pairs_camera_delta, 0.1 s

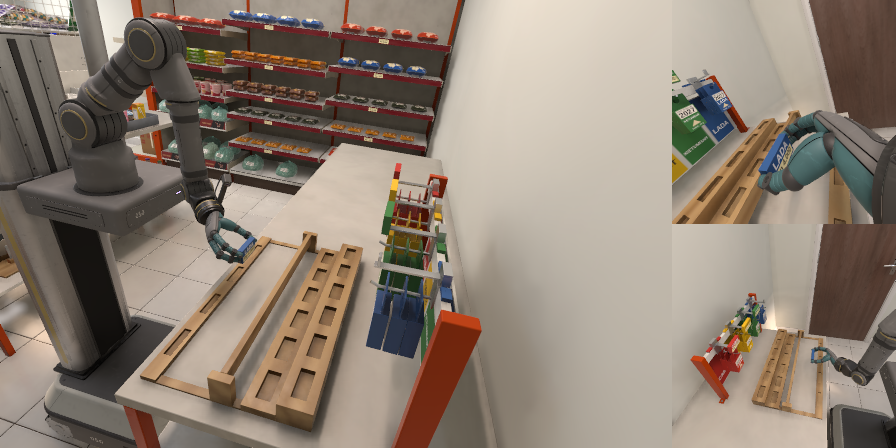R -200 50 705, 86 51 5, -23 45 -86, 55, tips 13 7 105, 18 74 105, 4 75 105. Base. Camera 1313, 11 -87 -48

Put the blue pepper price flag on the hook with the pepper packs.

position x=+43 y=-12 z=-61 rotation rx=-0.2 ry=+0.1 rz=-0.1 grip=-15 thumb thumb_x=+0 thumb_y=+14 thumb_z=-1 index index_x=+0 index_y=-8 index_z=+0 middle middle_x=+0 middle_y=-6 middle_z=-1
